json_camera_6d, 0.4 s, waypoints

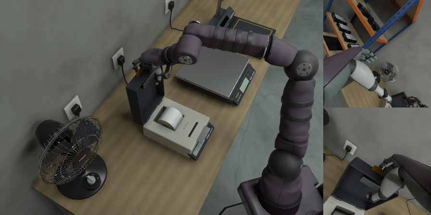R -56 -120 1113, -19 49 85, -85 -52 11, 47, tips 15 0 140, 15 88 140, 6 35 79, -9 32 70, -22 32 62. L 128 323 565, -43 -64 64, 89 -44 15, 114, tips 15 24 137, 21 -109 141, 4 -109 141, -13 -110 136, -28 -111 118. Camera 1136, 1 -58 -81
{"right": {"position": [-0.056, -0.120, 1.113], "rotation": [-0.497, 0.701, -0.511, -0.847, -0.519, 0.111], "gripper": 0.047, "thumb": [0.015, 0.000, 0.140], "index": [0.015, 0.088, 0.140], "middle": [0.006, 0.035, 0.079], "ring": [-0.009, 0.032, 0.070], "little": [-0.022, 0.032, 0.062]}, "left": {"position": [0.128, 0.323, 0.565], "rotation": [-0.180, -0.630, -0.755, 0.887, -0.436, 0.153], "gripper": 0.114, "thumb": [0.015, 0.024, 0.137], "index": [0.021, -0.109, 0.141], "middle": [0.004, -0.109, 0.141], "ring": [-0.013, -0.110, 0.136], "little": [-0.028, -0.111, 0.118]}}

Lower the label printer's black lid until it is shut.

{"right": {"position": [0.009, -0.099, 1.081], "rotation": [-0.498, 0.702, -0.510, -0.861, -0.471, 0.192], "gripper": 0.033, "thumb": [0.015, 0.006, 0.140], "index": [0.015, 0.077, 0.140], "middle": [0.007, 0.035, 0.072], "ring": [-0.009, 0.033, 0.063], "little": [-0.022, 0.033, 0.057]}, "left": {"position": [0.128, 0.323, 0.564], "rotation": [-0.179, -0.630, -0.756, 0.887, -0.436, 0.153], "gripper": 0.114, "thumb": [0.015, 0.024, 0.137], "index": [0.021, -0.109, 0.141], "middle": [0.004, -0.109, 0.141], "ring": [-0.013, -0.110, 0.136], "little": [-0.028, -0.111, 0.118]}}
